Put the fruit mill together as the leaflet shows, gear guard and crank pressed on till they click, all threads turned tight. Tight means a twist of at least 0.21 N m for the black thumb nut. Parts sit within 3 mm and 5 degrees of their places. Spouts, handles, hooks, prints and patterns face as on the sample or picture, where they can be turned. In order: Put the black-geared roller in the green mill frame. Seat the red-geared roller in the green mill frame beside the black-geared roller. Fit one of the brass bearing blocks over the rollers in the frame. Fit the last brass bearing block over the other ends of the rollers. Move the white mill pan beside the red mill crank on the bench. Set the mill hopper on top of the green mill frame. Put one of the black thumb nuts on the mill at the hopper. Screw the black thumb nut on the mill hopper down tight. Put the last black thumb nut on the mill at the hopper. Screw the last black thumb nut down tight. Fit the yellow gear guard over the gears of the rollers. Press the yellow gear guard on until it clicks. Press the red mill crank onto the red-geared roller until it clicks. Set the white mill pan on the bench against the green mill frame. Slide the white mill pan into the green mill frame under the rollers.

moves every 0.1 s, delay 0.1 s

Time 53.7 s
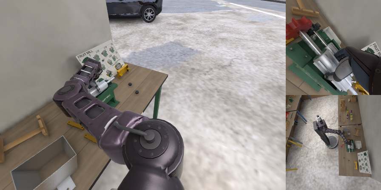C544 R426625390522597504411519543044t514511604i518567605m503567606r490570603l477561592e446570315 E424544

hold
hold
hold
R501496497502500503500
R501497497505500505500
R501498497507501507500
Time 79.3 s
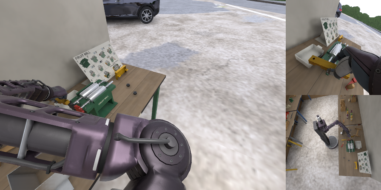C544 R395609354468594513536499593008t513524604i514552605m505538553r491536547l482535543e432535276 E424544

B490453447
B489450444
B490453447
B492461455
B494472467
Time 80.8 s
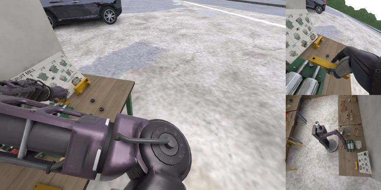C544 R395609354468594512536500593008t513524604i514552605m505538553r491536547l482535543e432535276 E424544

hold
hold
E511498
E537495
E572492
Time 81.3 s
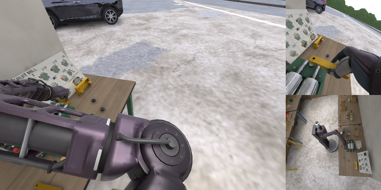C544 R398609356468594513538500592008t513524604i514552605m505538553r491536547l482535543e433535277 E426543

E603489
E624486
E628486
E614487
E585491
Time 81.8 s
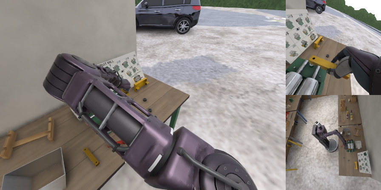C540 R481611391480594528582500558008t513524604i514552605m505538553r491536547l482535543e469536306 E458540

hold
hold
hold
hold
hold
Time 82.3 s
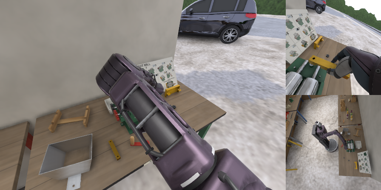C539 R518611392487594532593500538008t513524604i514552605m505538553r491536547l482535543e488537311 E471538

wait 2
R496499504503497500500
R491502511506495501500
R485509519509493502500
R482517524509494504500
R483526523506496504500
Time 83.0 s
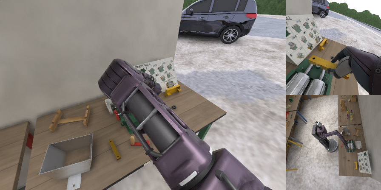C539 R514614398483591538590498544008t513524604i514552605m505538553r491536547l482535543e488540312 E471538

R486530518502500505500
R491526510500502504500
R495517505499502503500
R497508500
hold
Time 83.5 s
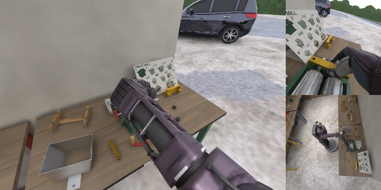C539 R509626405477589540590503544008t513524604i514552605m505538553r491536547l482535543e491555316 E471538

R500498498
hold
hold
hold
hold
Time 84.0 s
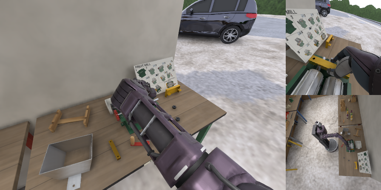C539 R509627405477589540590504544008t513524604i514552605m505538553r491536547l482535543e491556317 E471538

R499502498501498499500
R498506498501497498500
R498509497501497498500
R499508498e502506501
R500507498e503505502
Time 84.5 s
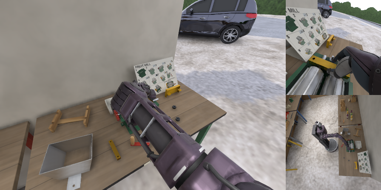C539 R508630405478589540588501547008t513524604i514552605m505538553r491536547l482535543e491558316 E471538

R500506498
R500503498
hold
hold
hold
hold
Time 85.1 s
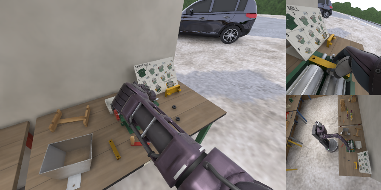C539 R508632405477589540588501547008t514524604i514553605m505538553r491536547l482535543e492560317 E471538

R499501498t502515495i502486495
Rt499500500i500499500
Rt500498500i500502500
Rt500495500i500503500
Ri500503500
Rt499496500i500503500
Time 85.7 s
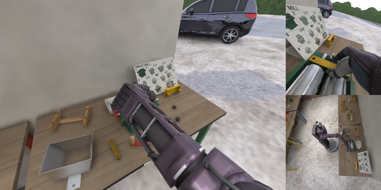C539 R508632405477589540588501547011t515523604i514555605m505538553r491536547l482535543e492560317 E471538

Rt498496500i500503500
Ri500504500
R501496498t497496500
R502491496t497496500
R504484492t497496500i500504500
R505477489t498497500i500504500
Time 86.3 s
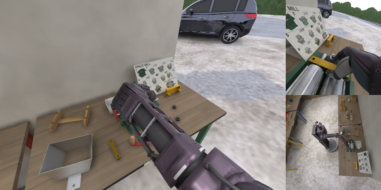C539 R509631405478589540588501547015t514519604i514557605m505538553r491536547l482535543e491559317 E471538

R505475488i500499500
R504479489t500501501m500499504r500499503l500499503
R503486492t500502501i499499501m500499506
Rm500499506r500498506l501498505
Rt500502500m500500505r500499503l500500503
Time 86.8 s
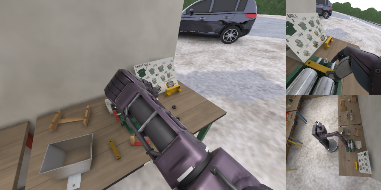C539 R511621400477589540588501547017t513518604i514558605m505537556r492535549l482534545e489547315 E471538

Rm500500504
Rm500500502r500500502l500500501
R500497499m500500502l500500501
R500491499
R500484499r500500502l500500501
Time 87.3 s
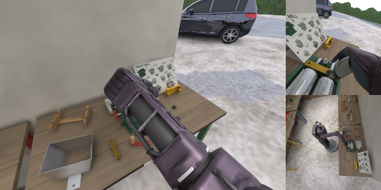C539 R511621400478589540588501547016t513519604i513559606m505536562r492534553l482534548e489547315 E471538

R499481498
R499482498
R499488498
R500494499
hold
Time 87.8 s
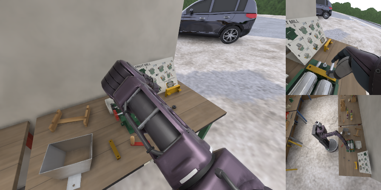C539 R511614400477589540588501547016t513519604i513559606m505536562r492534555l481534549e489541313 E471538

hold
hold
B500500501
B497499508
B492497520
B487494535
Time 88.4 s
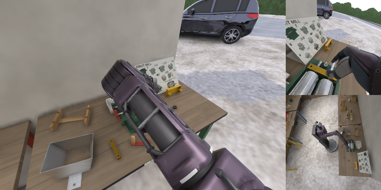C539 R511614400478589540588501547016t513519604i513559606m505536563r492534555l481534549e490541313 E471538

B482491549
B478489560
B476487568
B474486572
B473486575
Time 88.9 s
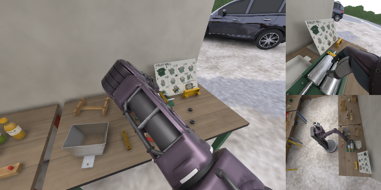C539 R511613400477589540588501547016t513519604i513559606m505536563r492534555l481534549e491541315 E471538

B474487572
B477488567
B479489559
B483491548
B487494535
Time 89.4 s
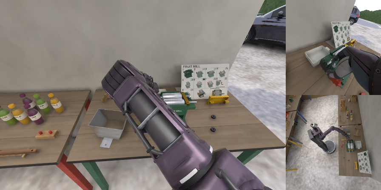C539 R511614400478589540588501547016t513519604i513559606m505536563r492534555l481534549e490541315 E471538

B493497520
hold
hold
hold
hold
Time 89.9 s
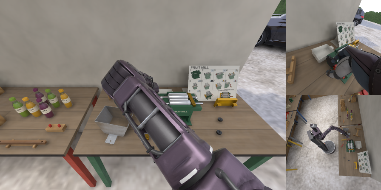C539 R511614400478589540588501547016t513519604i513559606m505536563r492534555l481534549e489541313 E471538

hold
hold
Re498504500
Re494508498
Re492511497
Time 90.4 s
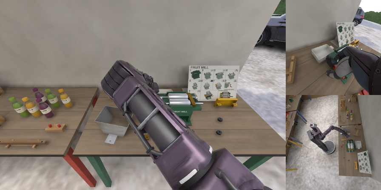C539 R511613400478589540588501547016t513519604i513559606m505536563r492534555l481534549e489542313 E471538

Re491513496
Re490514494
Re490517495
Re490521495
Re490524494
